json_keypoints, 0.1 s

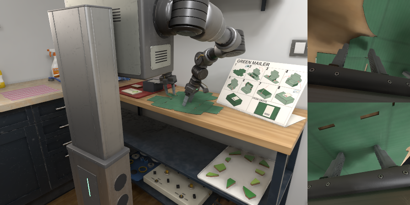R 564 -24 17, 0 34 -94, -100 -1 0, 72. L 655 152 34, 21 -7 -98, 1 -100 8, 48. Base. Camera -510 -540 429, 77 55 -33, 58 -82 -3
{"right": {"points": [563.7, -65.2, 130.0, 609.7, -23.8, 17.4, 517.7, -24.3, 17.2]}, "left": {"points": [630.1, 161.0, 150.6, 655.3, 118.4, 36.1, 654.7, 186.1, 31.0]}, "base": [0.0, 0.0, 0.000]}

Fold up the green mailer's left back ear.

{"right": {"points": [562.9, -65.5, 120.9, 608.8, -24.0, 8.2, 516.8, -24.7, 8.1]}, "left": {"points": [631.7, 145.8, 167.5, 656.5, 102.4, 53.5, 656.2, 168.1, 47.6]}, "base": [-0.1, 0.0, 0.000]}
